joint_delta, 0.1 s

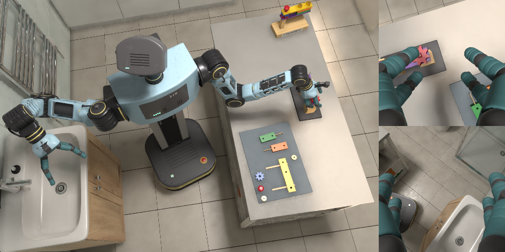R joints 106 134 -42 129 132 -98 78, 220 -407 1356, 66 16 -73, 34 -93 10, 112, tips 19 -66 131, 19 66 131, -19 66 131, -19 -66 131. L joints 9 12 62 115 3 -97 82, 306 641 1025, 32 44 -84, 81 -59 0, 55, tips 18 35 131, 19 -36 131, -19 -34 131, -19 35 131. Torso joints 809. Base. Camera 668 -76 2379, -35 10 -93, 44 90 -7

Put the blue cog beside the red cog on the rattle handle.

R500500500500500500500500 L472473488579620457386499t500500500i500500500m500498501r500500501 B500500500
